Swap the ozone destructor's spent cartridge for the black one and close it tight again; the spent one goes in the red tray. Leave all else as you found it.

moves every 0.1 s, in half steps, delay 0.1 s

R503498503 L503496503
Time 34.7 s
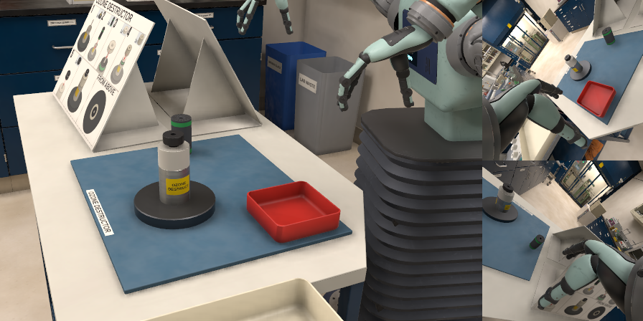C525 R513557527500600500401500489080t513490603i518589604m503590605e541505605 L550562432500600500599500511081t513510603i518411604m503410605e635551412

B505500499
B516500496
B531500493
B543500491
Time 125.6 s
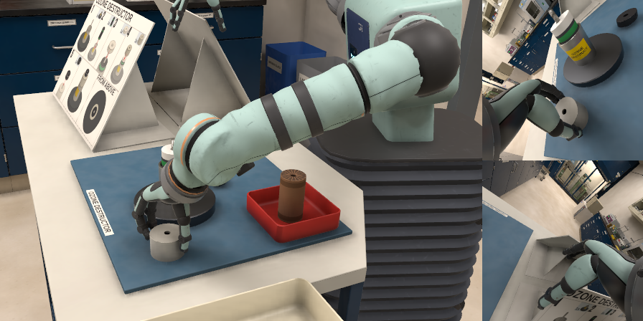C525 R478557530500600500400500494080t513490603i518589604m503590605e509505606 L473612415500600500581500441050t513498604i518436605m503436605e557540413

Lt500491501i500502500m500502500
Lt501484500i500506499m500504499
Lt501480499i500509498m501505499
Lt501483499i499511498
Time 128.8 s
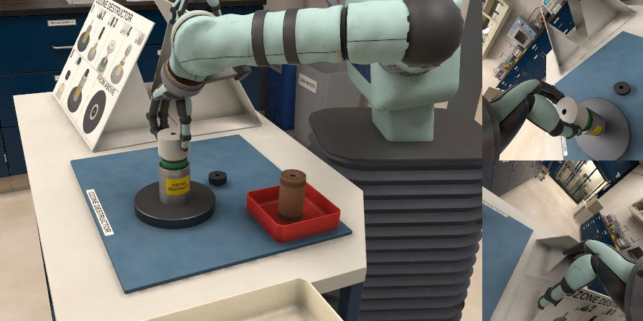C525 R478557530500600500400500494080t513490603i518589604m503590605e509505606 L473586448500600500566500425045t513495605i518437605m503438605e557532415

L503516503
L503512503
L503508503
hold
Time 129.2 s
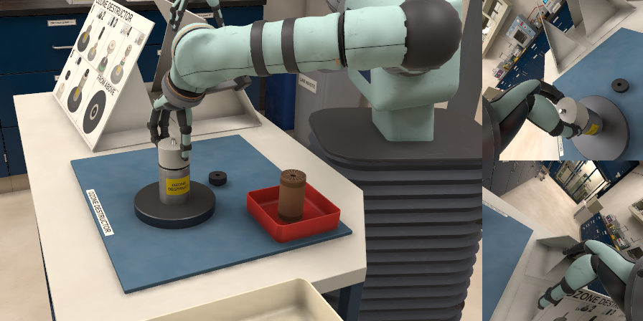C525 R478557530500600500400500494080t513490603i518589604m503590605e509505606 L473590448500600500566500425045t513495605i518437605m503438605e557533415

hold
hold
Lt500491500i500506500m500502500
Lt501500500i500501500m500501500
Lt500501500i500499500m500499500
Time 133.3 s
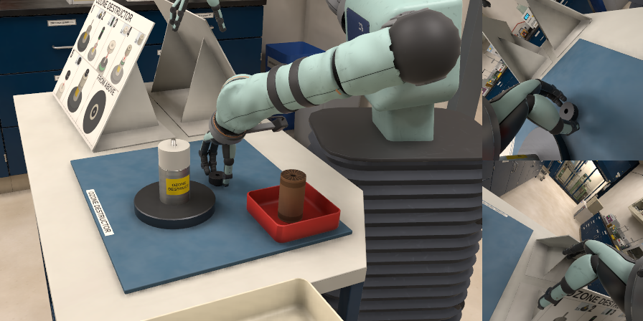C525 R478557530500600500400500494080t513490603i518589604m503590605e509505606 L491613470500600500552500414039t513487605i518434606m504436605e557537414

Lt500496500i500505500m500505500
Lt500496500i500506500m500505500
Lt500496500i500506500m500505500
Lt500496500i500506500m500505500
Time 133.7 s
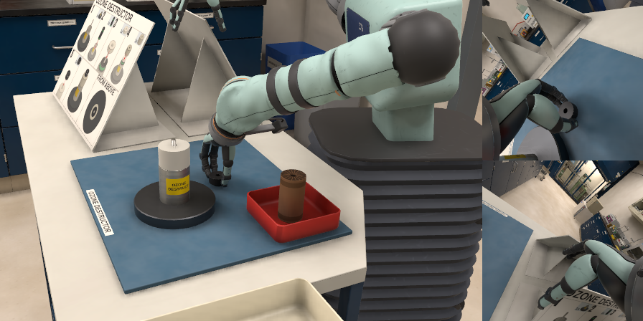C525 R478557530500600500400500494080t513490603i518589604m503590605e509505606 L491614469500600500552500414030t513484605i518440606m504441606e557537414

Lt500498499i500502499m500501499
Lt500492499i500504499m500501499
L503494503t501486497i500507498m500503498
L503482503500498500500t501485497i500508498
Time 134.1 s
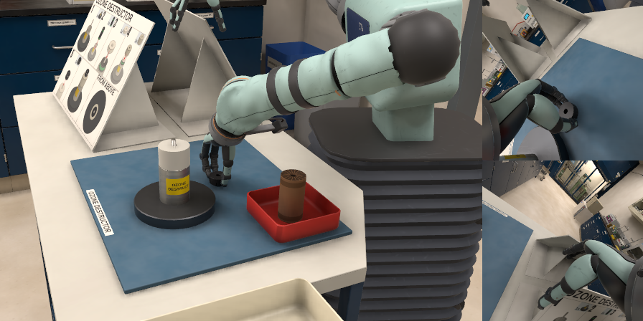C525 R478557530500600500400500494080t513490603i518589604m503590605e509505606 L491613469500600500552500414028t513483604i518442605m504442605e557537414

L501468501500496500500i499510498m500506499
L500448500500494500500
L497432497500492500500t501486497
L491418489500492500500m500505498
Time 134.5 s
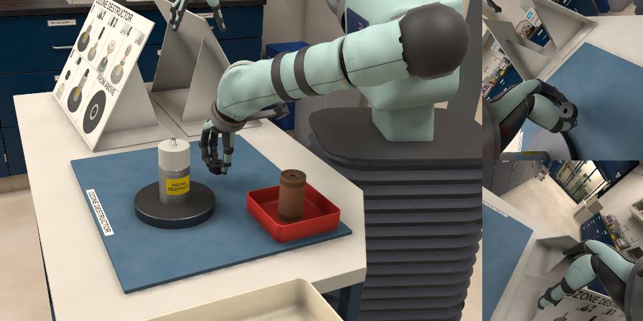C525 R478557530500600500400500494080t513490603i518589604m503590605e509505606 L491603469500600500555500417027t513482604i518442606m503443606e561534413

L485408481500492500500
L479408473500492500500
L471412466500494500500
L464422457500494500500
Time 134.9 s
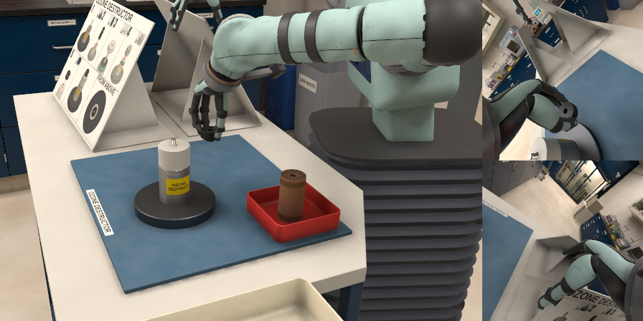C525 R478557530500600500400500494080t513490603i518589604m503590605e509505606 L487586464500600500560500420027t513482604i518442606m503443605e564531413

L459434450499492499500
L457458446499492499500
L457486449500492500500
L468510461
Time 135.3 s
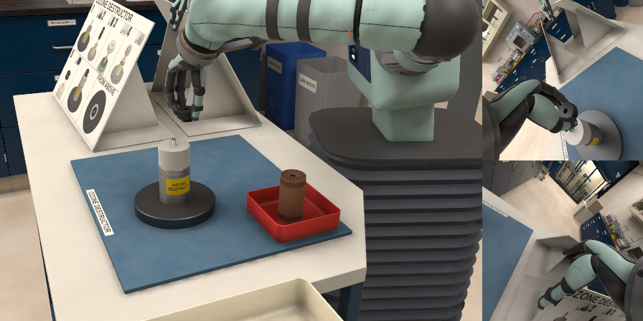C525 R478557530500600500400500494080t513490603i518589604m503590605e509505606 L477575452501600500564500423027t513482604i518442606m503443605e561529414

L482522476499498501500
L492514491
L500504500
hold
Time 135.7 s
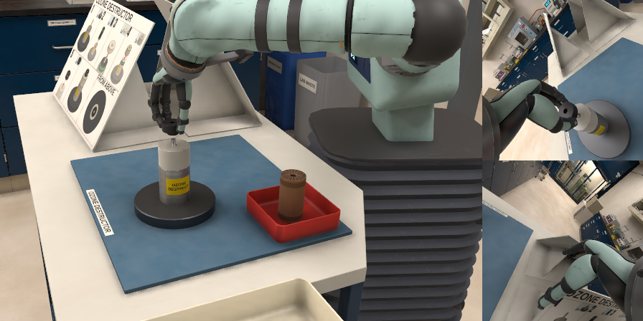C525 R478557530500600500400500494080t513490603i518589604m503590605e509505606 L473579447500600500565500424027t513482604i517442606m503443605e558531415

hold
L504502504
L503508505
L502510504
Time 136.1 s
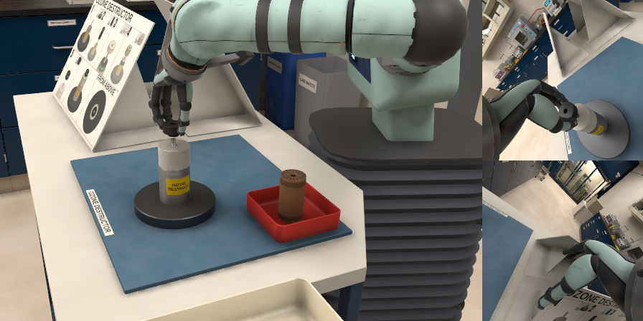C525 R478557530500600500400500494080t513490603i518589604m503590605e509505606 L474580447500600500565500424027t513482604i517442606m503443605e558531415

L503510503
L503508503
L503506503
Lt500486497
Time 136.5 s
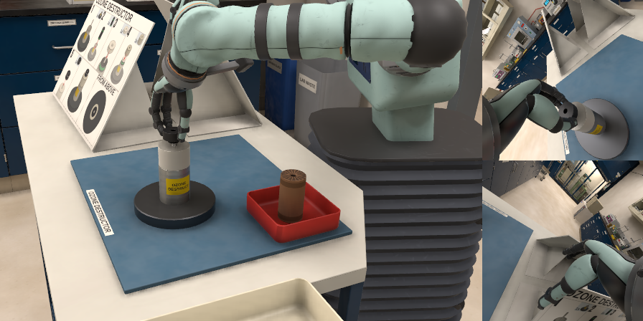C525 R478557530500600500400500494080t513490603i518589604m503590605e509505606 L474583447500600500565500424027t513482604i517443606m503443605e558532414

hold
hold
L502498504500516500500t501480495i500512496m501506498e488496505
L504498504500534500500t501479495i500513496m501507498
L504498504500554500500t501479494
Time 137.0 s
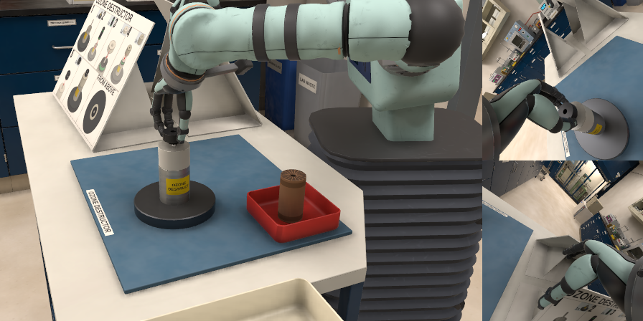C525 R478557530500600500400500494080t513490603i518589604m503590605e509505606 L474583447500600500555500417026t512482604i518444605m503443605e556531415

L504498504500572500500i499512496
L504498504499590501500
L504498504499604501500
L504498501499608499500
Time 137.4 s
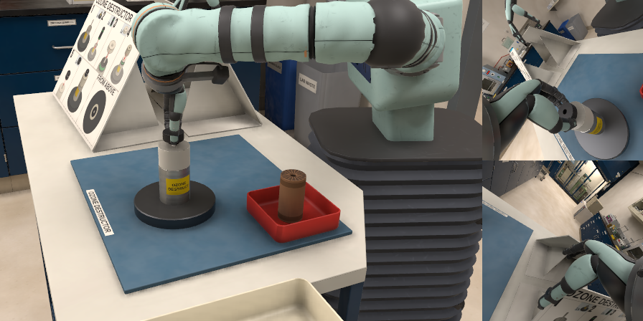C525 R478557530500600500400500494080t513490603i518589604m503590605e509505606 L474583447499600500504500400026t511482604i518444605m503443605e547533418

L504498501499610499500
L503498503500610500500t503479495
L503498503499610499500
L504498501497610500500
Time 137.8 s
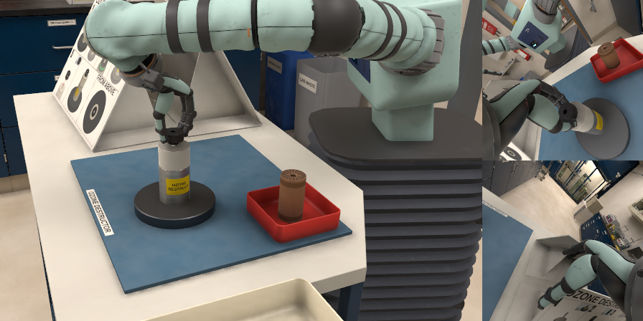C525 R478557530500600500400500494080t513490603i518589604m503590605e510505606 L474583447500600501429500429026t512483604i518444605m503444605e530533429

L504498501497610500500
L504498501499610499500
L503498500499610499500
L503498500499610499500
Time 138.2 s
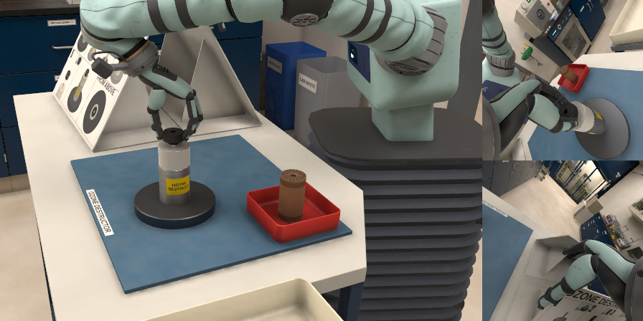C525 R478557530500600500400500494080t513490603i518589604m503590605e510504606 L474583447500600500401500514026t514483605i518444605m503444605e522523442

L501496501499610499500
L501496501500610500500
L500498500500610500500
L501498501499610501500
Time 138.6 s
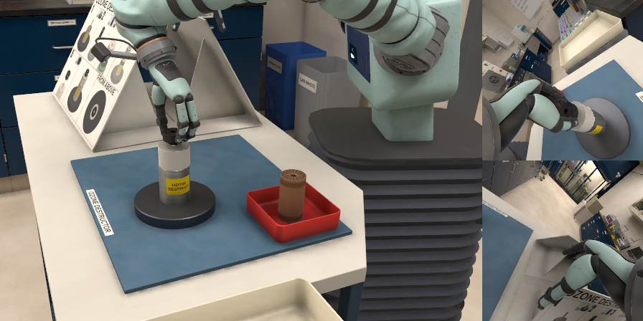C525 R478557530500600500400500494080t513490603i518589604m503590605e510505606 L474583446500600500435500576026t514483605i518443605m503444605e525517442

L501496501499610501500
L500498503500610500500
L500498503500610500500t499479494
L500498503500608500500
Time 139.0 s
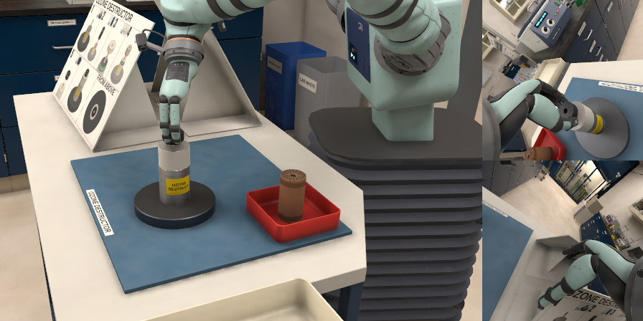C525 R478557530500600500400500494080t513490603i518589604m503590605e509505606 L474583446500600500513500599026t514482605i518443605m503444605e535513435

L500498503500608500500
L502498504500610500500
L502498504501610501500
L502498504503610500500
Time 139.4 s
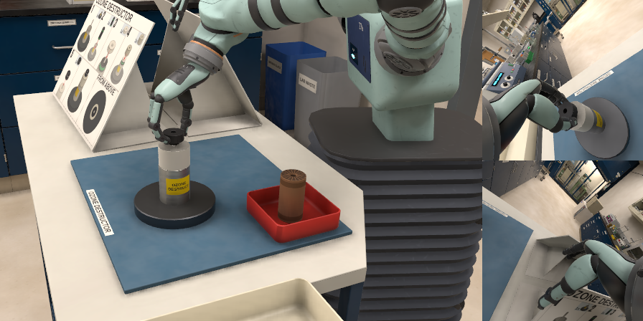C525 R478557530500600500400500494080t513490603i518589604m503590605e509505606 L473583447501600500582500558026t513481604i518443605m503443605e551518422

L502496504501602501500
L502496504500562503500
hold
hold
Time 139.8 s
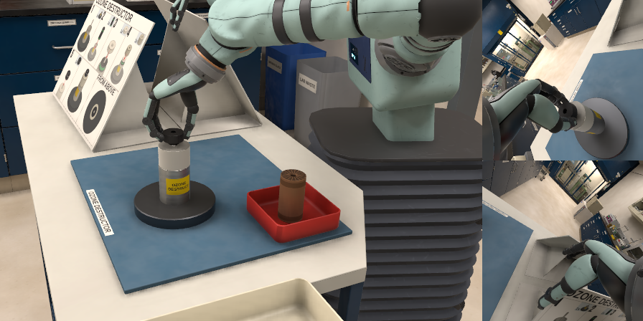C525 R478557530500600500400500494080t513490603i518589604m503590605e509505606 L473583447500600500600500503026t513482604i518443605m503443606e562523416

hold
Lt501485497i499510498m501506498
L501496501500498500500t500495499i500503499m500502499
L501496501500496500500t500501500i500499500m500499500
L503498503500488500500t500501500i500499500m500499500
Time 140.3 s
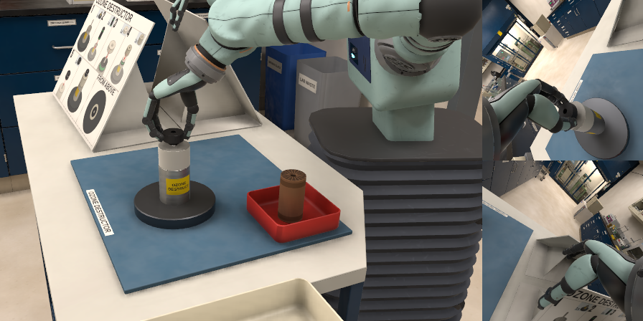C525 R478557530500600500400500494080t513490603i518589604m503590605e509505606 L473583447500600500600500503027t512482605i518443605m503443606e562524416

L503498503500452500500t500501500i500498500m500498500e475486513
L503498503500412500500t500502500i500498500m500497500
L501496501500394500500t500505500i500495500m500493500
L500494503500390500500i500494500m500493500e419460551
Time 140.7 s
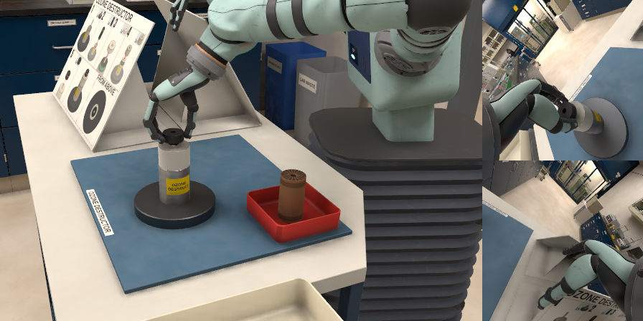C525 R478557530500600500400500494080t513490603i518589604m503590605e509505606 L473583447500600500592499538032t512484605i518440605m503440606e558521419

L500494503497390500500t501502500
L503494503497390500500m500499500
L503496503499392499500
L503496503499392499500
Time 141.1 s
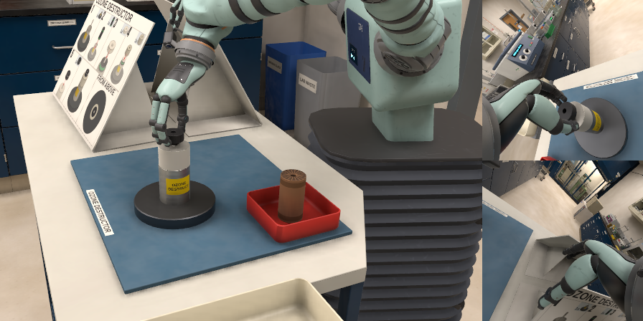C525 R478557530500600500400500494080t513490603i518589604m503590605e509505606 L473583447500600501525499597042t513488605i518434605m503433606e537513433

L503498503499390499500
L503498503499392499500
L503496503500392500500
L503496503500394500500
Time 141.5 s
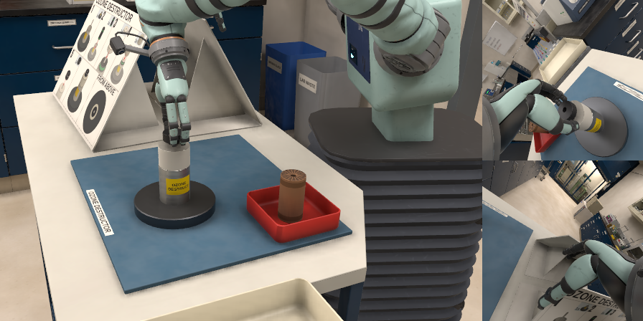C525 R478557530500600500400500494080t513490603i518589604m503590605e509505606 L473583447500600500453500589041t513488605i518434605m503434606e527515441

L503496503500394500500
L503498500500394500500
L503498500500394500500
L504498501500394500500
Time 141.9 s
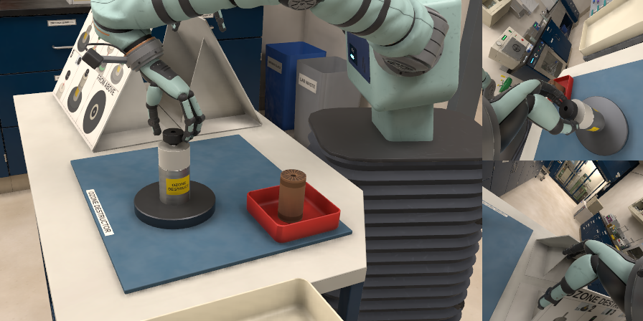C525 R478557530500600500400500494080t513490603i518589604m503590605e510505606 L473583447500600501403500526041t513488605i518434605m503434606e521521445

L504498501500392500500
L504496501500392500500
L504496501500394500500
L504498501500394500500
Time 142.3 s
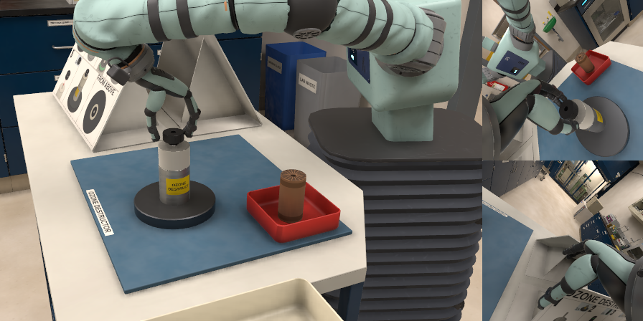C525 R478557530500600500400500494080t513490603i518589604m503590605e510505606 L473583447500600500421500438041t513488605i518434605m503434606e526531433

L503498503499392501500
L503496503499392501500
L503494503500392503500
L503494503500392503500
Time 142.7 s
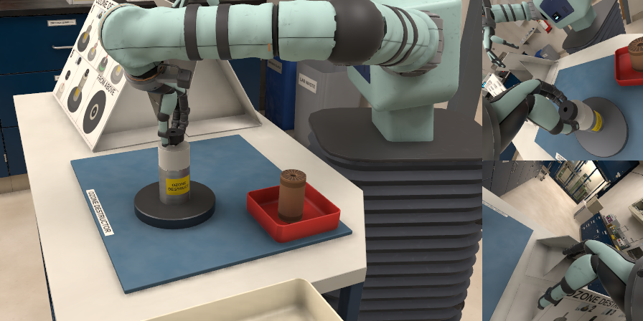C525 R478557530500600500400500494080t513490603i518589604m503590605e510505606 L473583447501600499482499402041t513488605i518434605m503434606e538535423

L502496504500392503500
L502496504502400504500
L503494505502438504500
hold
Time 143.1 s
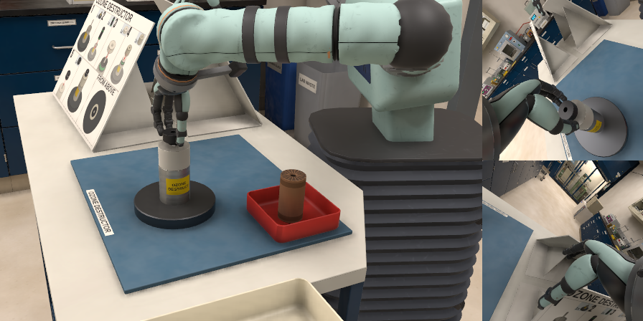C525 R478557530500600500400500494080t513490603i518589604m503590605e509505606 L474583447501600500558499419041t513488605i518434605m503434606e556533415

hold
hold
Lt500497500i500503500m500504500
Lt500494500i500505500m500506500
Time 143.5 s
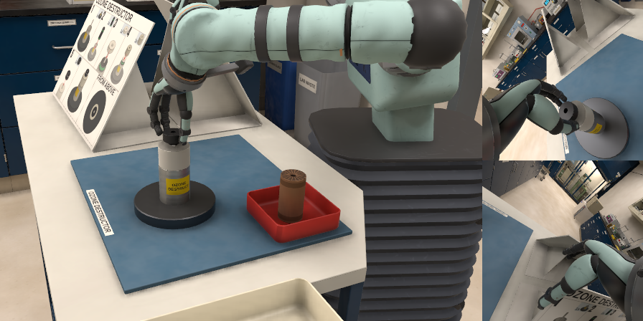C525 R478557530500600500400500494080t513490603i518589604m503590605e509505606 L473583447500600500565500424041t513488605i518434605m503434606e558532414

Li500505500m500506500
Lt500495500i500505500m500506500
Lt500501500i500505500m500506500
Lt500501500i500505500m500506500
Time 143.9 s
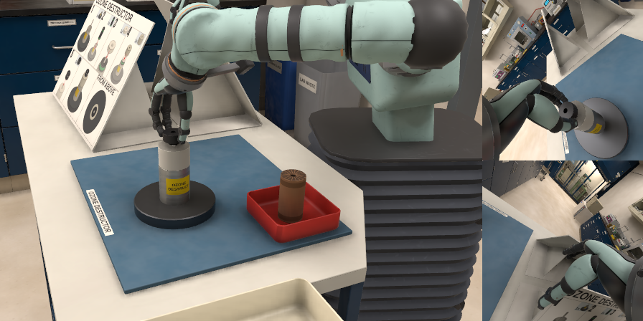C525 R478557530500600500400500494080t513490603i518589604m503590605e509505606 L474583447500600500565500424030t513483605i518440605m503441606e558532414

Lt500495499i499503499m500502499
Lt501485497i499506498m500503498
Lt502478494i499510497m500505497
L501496501t502478494i500511497m500506497
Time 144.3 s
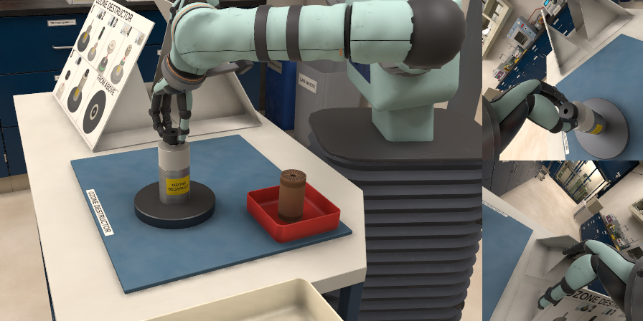C525 R478557530500600500400500494080t513490603i518589604m503590605e509505606 L474583447500600500565500424028t513483604i518442605m503443606e558532414

L500496503500506500500i500513496m501508497
L500496503500544500500
L501496501497586500500i499513497
L501498501499606501500m500507498e418510532
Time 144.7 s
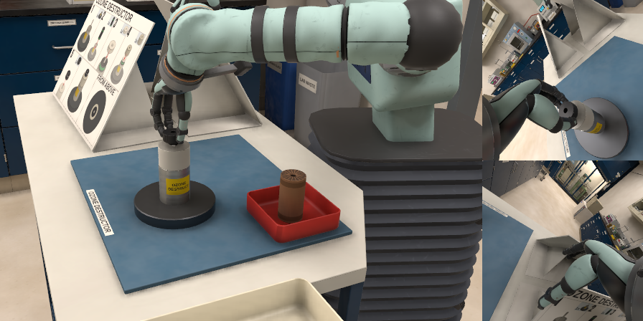C525 R478557530500600500400500494080t513490603i518589604m503590605e509505606 L474583447500600500554500416026t513481604i518442605m503443605e555533415

L503498503500610500500
L503496503500610500500
L500496503499608499500
L500498503499608499500
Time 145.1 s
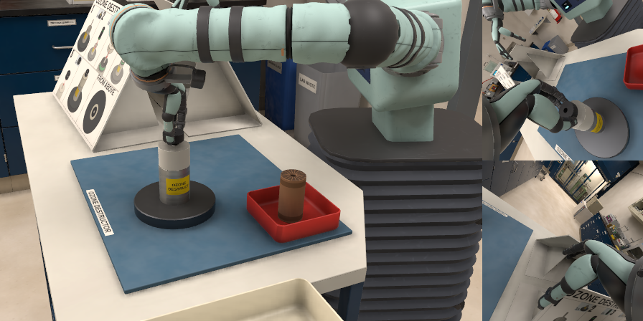C525 R478557530500600500400500494080t513490603i518589604m503590605e509505606 L474583447499600501475501403026t514481604i518441605m503443605e538535423

L502498504497610500500
L502496504497610500500t499480495
L502496504497608500500
L500496503497608500500
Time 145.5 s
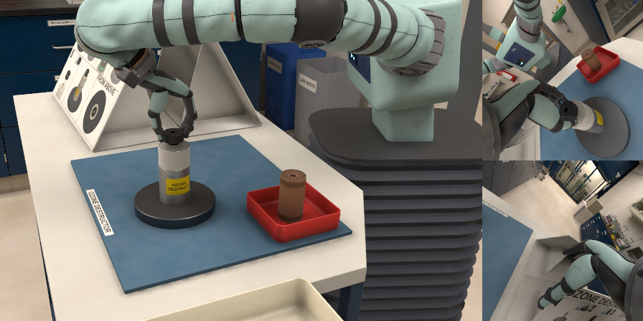C525 R478557530500600500400500494080t513490603i518589604m503590605e510505606 L474583447500600501408500462026t515481604i518441606m503443605e522528440

L501496501497610500500
L503498503497610500500t497481494i499515495
L501498501499610501500
L501496501499612501500
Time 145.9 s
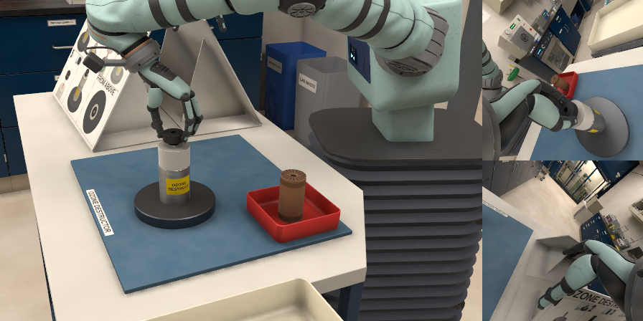C525 R478557530500600500400500494080t513490603i518589604m503590605e509505606 L474583447500600500405500532026t514480604i518441606m503443605e521521444

L502496504499610501500
L502496504499610501500
L502496504500610500500
L502496504500610500500
